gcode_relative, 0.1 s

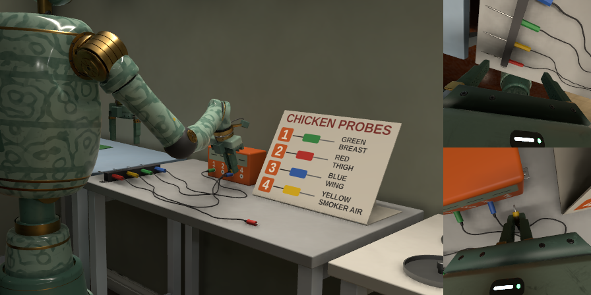R 578 -263 65, 33 -5 -94, -16 -99 0, 12. L 405 79 152, 0 1 -100, 0 -100 -1, 110. Base. Camera -872 -1364 461, 77 61 -17, 62 -78 1

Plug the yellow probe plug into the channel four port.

T1 G91 G1 X4.1 Y1.1 Z-8.1 A0.1 B0.0 C0.7 S0.0
